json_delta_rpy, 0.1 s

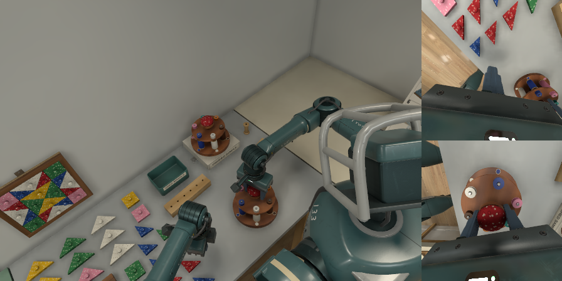R 378 0 113, 0 0 -100, 96 28 0, 51. L 330 262 161, 0 1 -100, 63 -78 -1, 0. Base. Camera -31 387 1089, 55 -33 -77, -63 -77 -12

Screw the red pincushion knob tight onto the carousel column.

{"right": {"rotation": {"roll": 0.0, "pitch": 0.0, "yaw": 0.5}, "grip": 0.60}}
